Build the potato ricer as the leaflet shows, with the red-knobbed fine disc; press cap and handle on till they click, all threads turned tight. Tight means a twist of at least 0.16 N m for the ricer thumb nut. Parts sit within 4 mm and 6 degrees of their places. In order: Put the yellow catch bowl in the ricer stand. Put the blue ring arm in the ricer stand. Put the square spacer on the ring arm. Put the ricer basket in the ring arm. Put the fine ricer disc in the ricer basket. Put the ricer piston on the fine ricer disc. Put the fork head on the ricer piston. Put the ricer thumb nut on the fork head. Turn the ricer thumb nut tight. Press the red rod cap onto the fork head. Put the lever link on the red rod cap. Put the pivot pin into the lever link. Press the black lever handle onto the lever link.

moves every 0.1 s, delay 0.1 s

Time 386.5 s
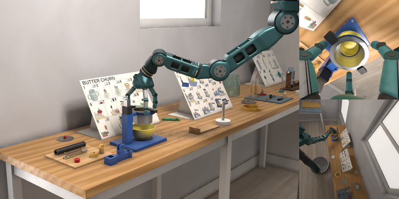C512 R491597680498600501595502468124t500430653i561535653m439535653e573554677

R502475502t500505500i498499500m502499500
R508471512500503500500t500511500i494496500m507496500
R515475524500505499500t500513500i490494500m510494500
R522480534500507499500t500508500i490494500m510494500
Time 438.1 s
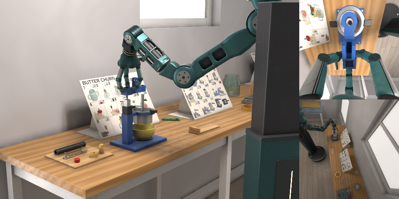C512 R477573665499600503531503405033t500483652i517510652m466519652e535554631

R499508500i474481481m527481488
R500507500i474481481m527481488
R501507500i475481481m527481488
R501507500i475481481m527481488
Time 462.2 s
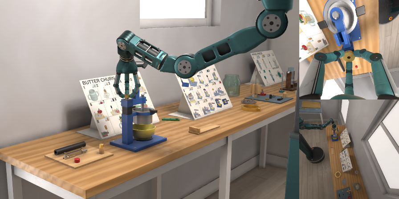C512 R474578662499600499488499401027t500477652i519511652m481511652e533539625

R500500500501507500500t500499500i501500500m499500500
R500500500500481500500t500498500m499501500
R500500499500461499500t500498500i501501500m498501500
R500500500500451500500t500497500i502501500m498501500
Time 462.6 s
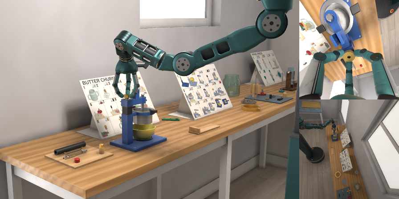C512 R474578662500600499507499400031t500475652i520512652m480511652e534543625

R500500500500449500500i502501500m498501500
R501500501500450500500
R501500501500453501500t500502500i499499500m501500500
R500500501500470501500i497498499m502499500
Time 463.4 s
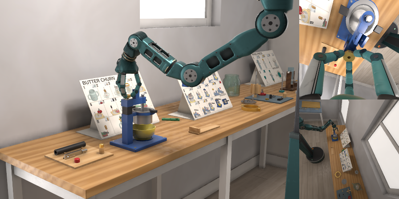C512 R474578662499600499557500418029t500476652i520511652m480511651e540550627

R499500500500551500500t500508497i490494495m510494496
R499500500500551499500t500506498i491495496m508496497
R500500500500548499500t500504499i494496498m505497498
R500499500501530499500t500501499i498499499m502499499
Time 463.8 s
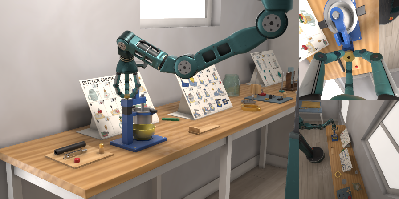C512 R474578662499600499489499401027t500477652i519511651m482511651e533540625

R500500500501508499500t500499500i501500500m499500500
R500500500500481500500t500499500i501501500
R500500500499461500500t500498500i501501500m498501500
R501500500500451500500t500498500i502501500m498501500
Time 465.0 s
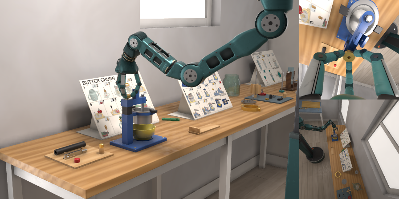C512 R474578662500600500557500418029t500477652i519511652m481511651e540550627

R499500500500551500500t500508497i489494495m510494496
R499500500500551499500t500506498i491495496m507496497
R500499500500548499500t500504499i494497498m505497498
R500499500500530500500t500501499i498499499m502499499
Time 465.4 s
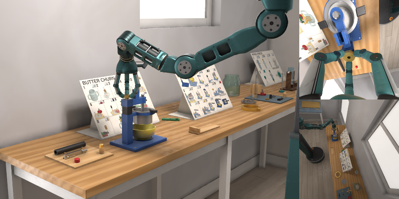C512 R474578662499600499489499401027t500477651i519511652m482511651e533540625

R500500500500508500500t500499500i501500500m500500499
R500500500500481500500t500499500m499501500
R500500499500460500500t500498500i501501500m498501500
R501500500501451500500t500498500i502501500m498501500
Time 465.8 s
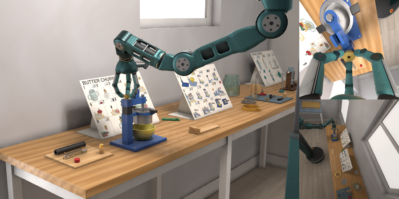C512 R474578662499600499507499400030t500475652i520512652m480511651e535543625

R500500500501449500500m498501500
R500500501500450500500t500499500
R500500501500453500500t500501501i499499501m500500502
R501500501500470501500t500501500i497498499m501499500
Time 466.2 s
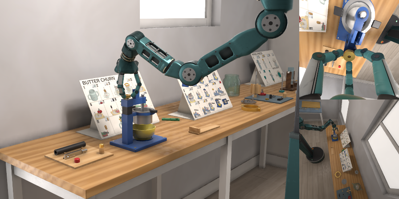C512 R474578662500600500571500430034t500474652i522513652m479512651e541551628

R501500500500493501500t500508497i488493495m510494496
R501501500500520500500t500515493i480488489m519489490
R499500499499540500500t500514494
R499500499500549500500t500506498i490494496m509495496
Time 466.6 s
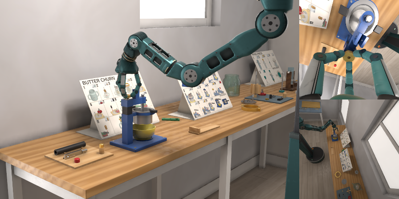C512 R474578662500600499557500418026t500478650i518510651m482510651e540550627

R499499500500551500500i492495496m507496497
R499499500500551499500i490494496m508495497
R499500500500548499500t500505498i492495496m507496497
R500500500501530499500t500502499i497498499m503498499
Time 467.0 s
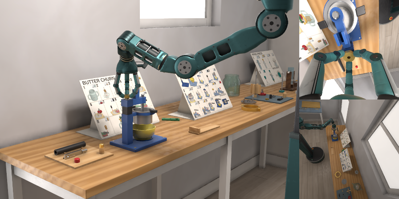C512 R474578662499600499488499401027t500478651i519511651m482511651e533540625

R500500500501507500500t500499500i501500500m500500499
R500500500500481500500t500499500m499501500
R500500500500461500500t500498500i501501500m498501500
R500500500500451500500
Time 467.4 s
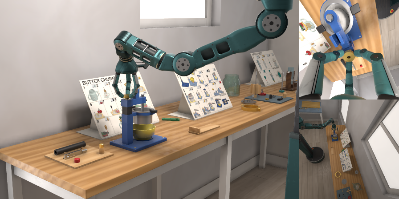C512 R474578662500600500507500400030t500476651i520512652m480511651e535543625

R500500500500449500500t500499500
R501500501500449500500i500500499
R501500501500453501500t500501500i500500499
R500500501500470501500
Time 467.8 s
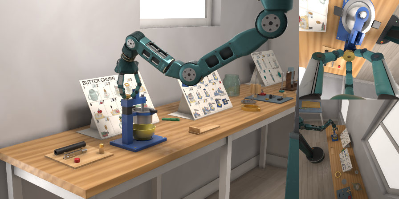C512 R474578662500600500572500430032t500475651i521512651m479512651e541551628

hold
hold
hold
Rt500498501i502501501m498501501
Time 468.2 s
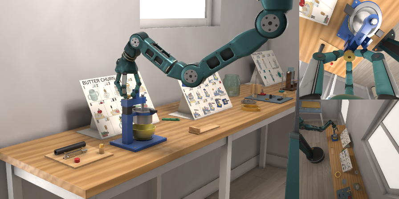C512 R474578662499600500578500438032t500476651i521512651m479512651e542552629

R501501500501504499500t500502500i495497499m504497499
R501501500501521499500t500510496i486492494m514492494
R500500500500539500500t500518492i477487487m523487487
R499499500500549500500t500514494i483490491m518489490
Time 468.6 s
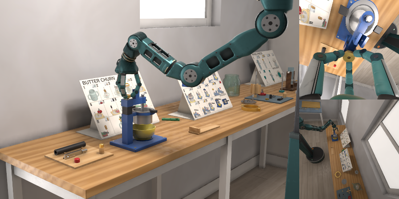C512 R474578662500600500557500418026t500478651i518510650m482510651e540550627

R499499500500551500500t500509497i489493495m512493494
R499499500501551500500t500508497
R500499500501547500500t500506498i492495496m509495496
R500499500501530500500t500502499i497498499m503498499
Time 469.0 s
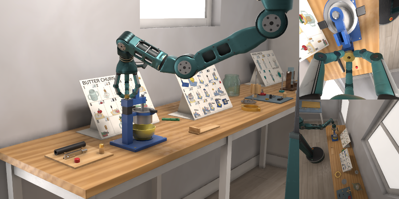C512 R474578662500600500489500401026t500478651i518511651m482510651e533540625

R500499500500507500500t500500499i500500499m500500499
R500499500499481500500t500499500i501500500m499500500
R500500500499460499500t500499500i501501500m499501500
R501500500500451500500t500499500
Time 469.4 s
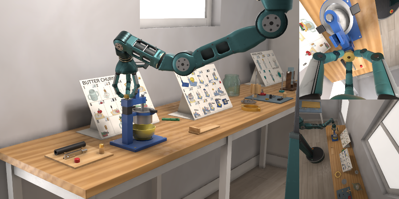C512 R474578662500600499508499400030t500476651i520512651m481511651e534543625

R501500500500449500500
R500500500500449500500
R500500501500453500500t500500501i500500501m499500501
R500501501500471501500t500501500i498499500m502499500
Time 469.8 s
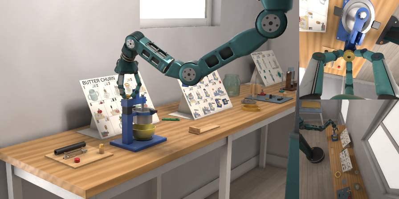C512 R474578662501600500572499430032t500475651i521512651m480512651e541551628

R500500501500493501500t500509497i487493495m512493495
R501500500500519500500t500517493i478488488m521488488
R500500500500540500500t500514494i480489489m520489489
R499500500500549500500t500511495i484491491m516491491
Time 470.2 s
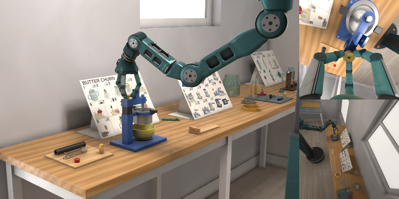C512 R474578662500600500557500418025t500479651i518510651m482510651e540550627

R500499499500551500500t500508496i487492493m513492493
R500499499500551500500t500507497i489494494m512493494
R500500500501548500500t500505498i492495496m508495496
R500499500501530499500t500502499i497498499m503498499
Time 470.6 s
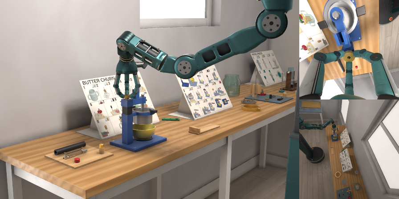C512 R474578662500600500489500401026t500478651i519511651m482510651e533540625

R500499500500507499500t500499500i500500501m499500500
R500500500500480500500t500499500i501500500
R500500500500460500500t500499500i501501500m499501500
R501500500500451500500t500499500m498501500
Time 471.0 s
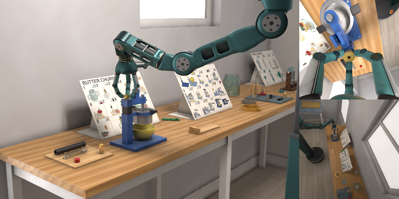C512 R474578662500600500508500400030t500476651i520512652m480511651e534543625

R500500500500450500500t500499500
R500500500500450500500i500500499
R500500501500453500500t500499502i500500501m500500502
R501500501500470501500t500501500i497498499m502499499
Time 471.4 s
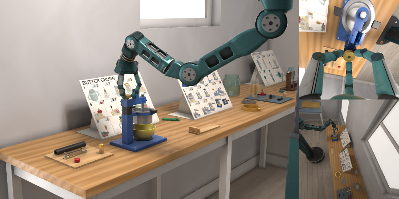C512 R474578662501600500571500430033t500475651i521512652m479512652e541551628

R500500501500493501500t500509497i486492494m513493494
R500501500499520500500t500518492i477487487m522487487
R500500499499540500500t500514494i480489489m519489490
R499500499500549500500t500511495i483490491m516491492
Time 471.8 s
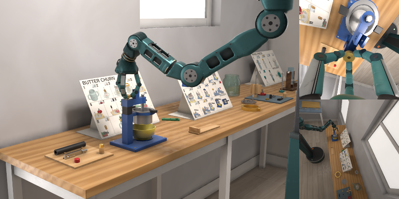C512 R474578662500600499557499418025t500478651i518510651m482510650e540550627

R499499500501550500500t500509496i485492493m514492493
R499499500501551500500t500508497i487492494m512493495
R500499500500548499500t500506498i490494496m509495496
R500499500500530499500t500502500i496498499m503498499
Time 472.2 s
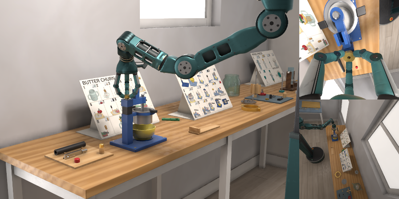C512 R474578662500600500489500401026t500478651i518510651m482511651e533540625

R500500500501507499500t500500499i500500499m500500499
R500500500500481500500t500499499i501500499m499500499
R500500500500461500500t500498499i501501499m499501499
R501500500500451500500t500499500
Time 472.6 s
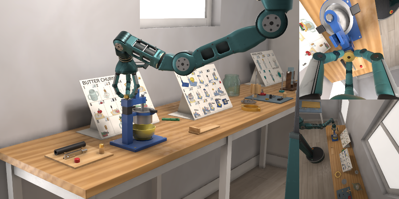C512 R474578662500600500507500400030t500476651i520512651m480511650e534543625

R501500500500449500500m499501500
R500500501500449500500
R500500501500453500500t500499502i501500502m498501503
R500500501500470501500t500500501i498499500m501500501
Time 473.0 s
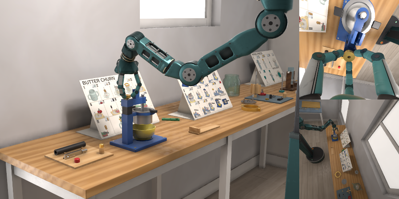C512 R474578662501600500572500430033t500475651i521512651m479512651e541551628

R500500500500493501500t500510497i486492494m513493495
R501501500499520500500t500520491i475486486m524486486
R500500499499540500500t500517492i478488488m521488488
R499500499500549500500t500509496i486492493m513492493
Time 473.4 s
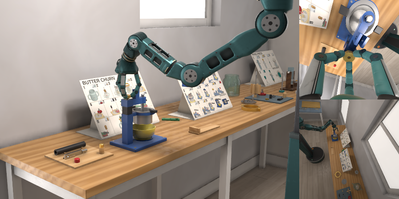C512 R474578662500600499557499418025t500479651i518510651m482510651e540550627

R499500499501551500500i487493494m512493494
R500499499501551499500t500507497i488493495m511494495
R500500500500547499500t500505498i492495496m508495496
R499500500500530500500t500502499i497498499m503498499
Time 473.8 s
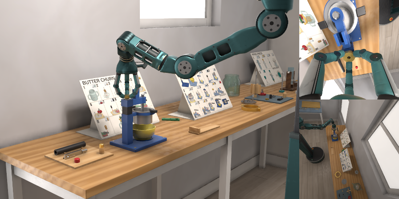C512 R474578662500600500489500401026t500478651i518510651m482511651e533540625

R500500500501508500500t500499500i500500499m500500499
R500500500500481500500t500499500i501500500m499501500
R500500500500460499500t500498500i501501500m499501500
R500500500500451500500m498501500
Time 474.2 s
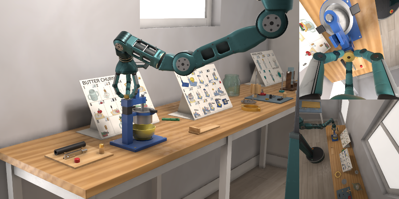C512 R474578662500600500508500400030t500476651i520512651m480511651e534543625

R500500500500449500500
R501500501500449500500
R501500501500453500500t500500502i500500501m500500502
R500500501500471501500t500501500i497498499m502499500
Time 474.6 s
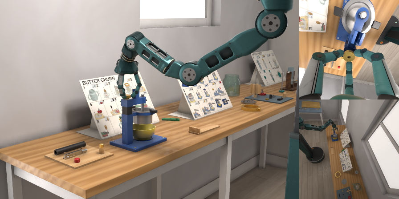C512 R474578662501600500572500430032t500475651i521512652m479512651e541551628

R500500501500493501500t500510497i486492494m513492495
R500501500500519500500t500518492i477486487m523487487
R500500499500539500500t500513495i482490491m517490491
R499500499500549500500t500506498i490494496m509495496
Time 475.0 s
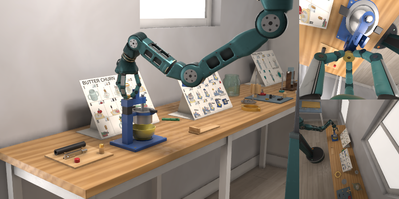C512 R474578662500600500558500418025t500478651i518510651m482510651e540550627

R499499500500552500500i491495496
R500499500500552500500t500505498i491495496m508495496
R500500500501548500500t500504498i493496497m506497497
R500500500501530499500t500501499i498499499m502499499
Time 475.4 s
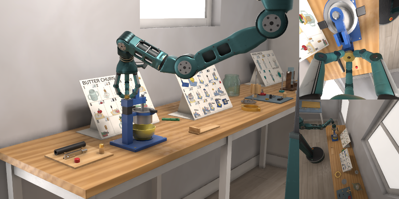C512 R474578662500600500489500401027t500478651i518511651m481511651e533540625

R500500500500507499500t500499500i501500500m500500499
R500500500500481500500t500499500i501501500m499500500
R500500500500461500500t500498500i501501500m499501500
R500500500500451500500t500498500i502501500m498501500
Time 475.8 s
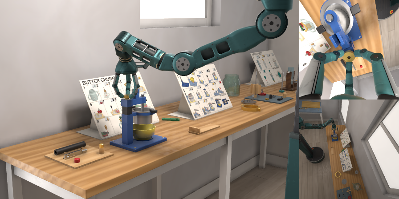C512 R474578662500600500507500400031t500476651i520512652m480511651e534543625

R500500500500449500500t500498500m498501500
R501500501500449500500t500499500
R501500501500453500500t500499500i502501500m498501500
R500500501500470501500t500499501m498501501
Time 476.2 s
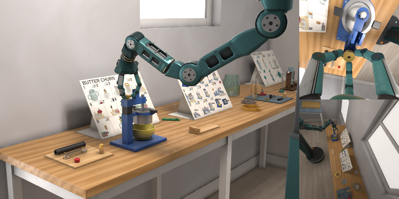C512 R474578662501600500571500430034t500474651i522513652m478513651e541551628

R500500500500488501500t500498501i502501501m498501501
Ri502501501m498501501
R500500500
Rt500502500i498499500m502499500
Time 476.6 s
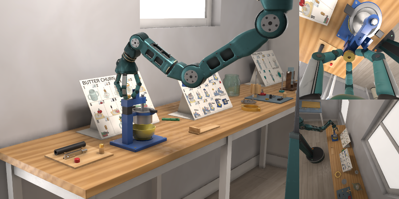C512 R474578662500600501579500438039t500472652i524514653m476514652e542552628

R500499501499501500500t500503499i496498498m503498499
R501499500499505499500t500510496i487492494m512493495
R501500500499522499500t500503500i498499500m502499500
R500500499500540500500t500505499i493496498m507496498
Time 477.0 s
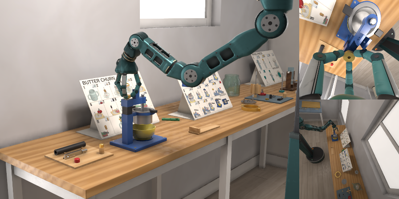C512 R474578662501600499570499428028t500477651i519511651m481511651e541551628

R499500499501549500500t500510497i487492494m514492494
R499500499501550499500t500512494i484491491m516491491
R499500499500551499500t500509496i488493494m512493494
R500500500500548500500t500506497i492495496m508496496
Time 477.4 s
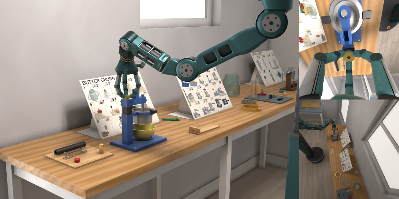C512 R474578662500600499505499400026t500478651i518510651m482510651e534543625

R500499500501530500500t500502499i497498499m502499499
R500499500501507499500t500499500i501500500m499500500
R500500500500480499500t500499500i501501500
R500500500499460500500t500498500i502501500m499501500
